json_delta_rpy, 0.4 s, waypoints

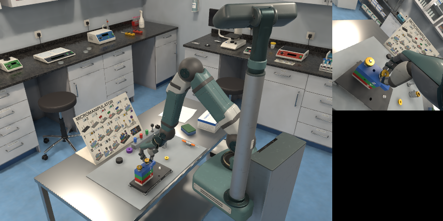R 512 120 141, 1 0 -100, 97 23 1, 18, tips 15 31 125, 24 64 125, 5 64 125. Base. Camera -471 875 1125, 65 -58 -49, -67 -74 0

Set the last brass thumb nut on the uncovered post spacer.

{"arm": {"position": {"x": -0.3, "y": -0.8, "z": -2.5}, "rotation": {"roll": -0.1, "pitch": 0.2, "yaw": 0.0}, "grip": 0.40, "thumb": {"thumb_x": 0.2, "thumb_y": -13.5, "thumb_z": -0.8}, "index": {"index_x": 0.3, "index_y": 11.7, "index_z": -0.2}, "middle": {"middle_x": -0.1, "middle_y": 11.5, "middle_z": -0.2}}, "base": {"forward": -0.1, "left": 0.0, "turn_left": 0.0}}
